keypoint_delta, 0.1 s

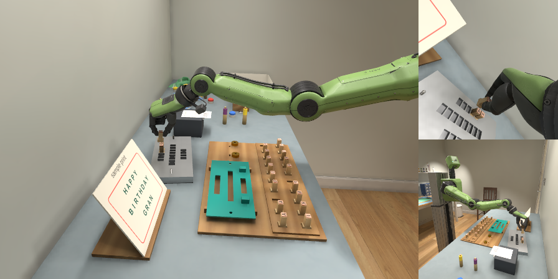R -142 377 850, -15 94 30, -99 -13 -8, 1, tips 15 36 124, 16 58 125, 7 45 63, -10 43 55. Base. Camera 482, 1 42 91, 100 -3 0

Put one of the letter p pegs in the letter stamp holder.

R501526507493500498502501500t502514496i502486495m500500500r500500500 B500500500
